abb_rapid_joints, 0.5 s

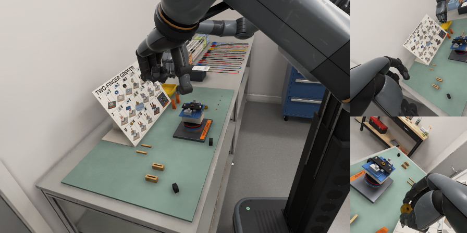R joints 21 56 -11 93 93 -83 -60, 546 -320 225, 0 4 -100, 21 98 4, 16, tips 17 30 123, 25 63 125, 6 62 124, -14 43 56. L joints 13 75 17 122 99 -87 -8, 482 316 463, 0 0 -100, -70 71 0, 32, tips 17 -13 109, 27 -79 110, 6 -44 75, -13 -40 67. Torso joints 837. Base. Camera 425 713 660, 11 -83 -55, -99 -7 -9
T_ROB_R: MoveAbsJ [21.2,55.7,-10.9,93.2,93.4,-83.5,-60.3], vmax, fine, tool0;
T_ROB_R: g_MoveTo 16.4;
T_ROB_R: Set_thumb [16.7,29.6,123.3];
T_ROB_R: Set_index [25.0,63.4,124.5];
T_ROB_R: Set_middle [5.6,61.6,124.1];
T_ROB_R: Set_ring [-13.6,43.1,56.1];
T_ROB_L: MoveAbsJ [13.3,74.5,17.4,122.1,98.9,-86.7,-7.5], vmax, fine, tool0;
T_ROB_L: g_MoveTo 31.5;
T_ROB_L: Set_thumb [17.2,-13.3,109.1];
T_ROB_L: Set_index [26.9,-78.8,110.2];
T_ROB_L: Set_middle [5.6,-43.9,74.7];
T_ROB_L: Set_ring [-13.1,-40.2,66.6];
Set_torso [837.5];
Set_base [0.0,0.0,0.0];

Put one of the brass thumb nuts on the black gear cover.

T_ROB_R: MoveAbsJ [28.4,50.0,-20.0,93.4,95.4,-93.9,-73.4], vmax, fine, tool0;
T_ROB_R: g_MoveTo 1.5;
T_ROB_R: Set_thumb [18.7,48.7,117.3];
T_ROB_R: Set_index [24.0,50.8,120.2];
T_ROB_R: Set_middle [5.6,54.2,121.2];
T_ROB_R: Set_ring [-13.5,43.2,56.0];
T_ROB_L: MoveAbsJ [13.3,74.5,17.5,122.1,99.0,-86.7,-7.5], vmax, fine, tool0;
T_ROB_L: g_MoveTo 31.8;
T_ROB_L: Set_thumb [17.2,-12.7,109.5];
T_ROB_L: Set_index [27.0,-78.6,110.3];
T_ROB_L: Set_middle [5.6,-43.9,74.8];
T_ROB_L: Set_ring [-13.3,-40.2,66.7];
